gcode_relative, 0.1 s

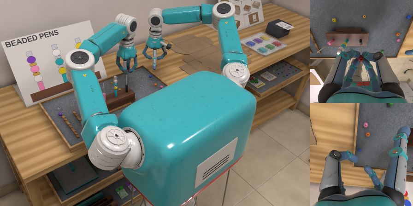R 509 -284 146, -1 -1 -100, 65 76 -1, 24, tips 0 -19 111, 92 0 112, 0 19 111, -90 0 114. L 456 -81 193, -1 -1 -100, 67 -75 0, 12, tips 0 11 123, 13 0 123, 0 -13 123, -12 0 123. Base. Camera -418 564 930, 56 -52 -65, -65 -76 6

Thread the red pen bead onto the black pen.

T2 G91 G1 X1.8 Y0.0 Z-2.0 A0.0 B0.0 C0.0 S0.0
